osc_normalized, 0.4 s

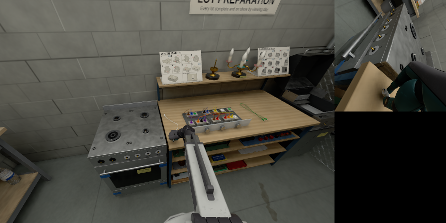R 655 -53 22, 37 -19 -91, 34 94 -6, 0, tips 13 41 123, 16 62 122, 7 33 72, -8 29 64, -17 31 57. Base. Camera 38 151 825, 77 -18 -61, -23 -97 0

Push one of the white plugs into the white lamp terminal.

[0.000, 0.000, 0.000, 0.001, 0.004, 0.000, 1.00, -0.001, -0.028, 0.006, -0.002, 0.022, 0.002, 0.000, 0.000, 0.000, 0.001, -0.001, 0.006, -0.006, 0.000, 0.001, 0.000, 0.000, 0.000]
